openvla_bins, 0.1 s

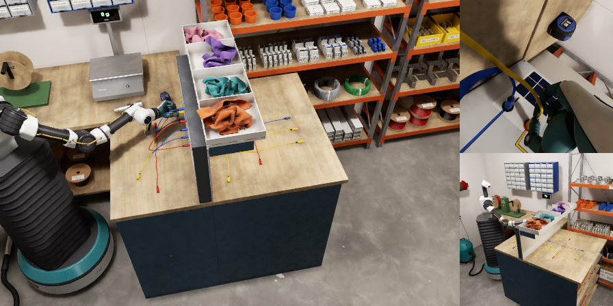R -264 -219 2346, 98 2 22, -18 -52 83, 0, tips 21 36 103, 22 56 105, 7 45 63, -10 42 57, -22 41 51. Base. Camera 1691, -3 -68 -73

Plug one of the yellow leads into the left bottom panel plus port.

128 128 129 128 127 128 8 127 126 128 127 129 128 128 128 128 128 128 128 128 128 128 128 128 128
